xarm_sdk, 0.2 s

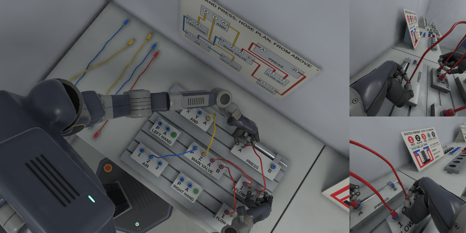R 489 -262 62, 44 57 -70, 83 -56 7, 2, tips 18 34 107, 18 57 108, 7 45 62, -10 43 56, -22 42 51. L 538 -94 64, -37 -63 -68, -86 50 1, 2, tips 18 -34 107, 18 -57 108, 7 -45 63, -10 -43 56, -22 -42 51. Base. Camera 236 -62 1237, 10 17 -98, 87 -50 0
right.set_servo_cartesian([488.6, -262.2, 62.2, 174.1, -45.6, 60.2])
right.set_gripper_position(18)
right.move_thumb(18.4, 34.2, 107.1)
right.move_index(18.3, 57.3, 107.9)
right.move_middle(6.7, 45.1, 62.4)
right.move_ring(-10.0, 43.1, 56.1)
right.move_little(-21.9, 41.7, 51.0)
left.set_servo_cartesian([537.8, -94.0, 64.4, 179.5, -46.9, -119.8])
left.set_gripper_position(16)
left.move_thumb(18.3, -34.2, 107.1)
left.move_index(18.4, -57.2, 107.5)
left.move_middle(6.6, -45.0, 62.6)
left.move_ring(-9.9, -42.8, 55.9)
left.move_little(-22.3, -42.0, 50.8)
base.move(0.0, 0.0, 0.0)

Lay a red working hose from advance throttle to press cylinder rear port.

right.set_servo_cartesian([488.9, -262.3, 63.8, 174.4, -45.7, 60.0])
right.set_gripper_position(39)
right.move_thumb(18.4, 31.7, 107.1)
right.move_index(18.3, 59.3, 107.9)
right.move_middle(6.7, 44.5, 62.9)
right.move_ring(-10.1, 43.3, 56.0)
right.move_little(-21.5, 41.7, 50.9)
left.set_servo_cartesian([537.6, -94.8, 63.4, 179.3, -46.9, -119.8])
left.set_gripper_position(38)
left.move_thumb(18.4, -31.7, 107.1)
left.move_index(18.4, -59.2, 107.6)
left.move_middle(6.6, -45.0, 62.5)
left.move_ring(-10.0, -42.8, 55.8)
left.move_little(-22.0, -42.1, 50.7)
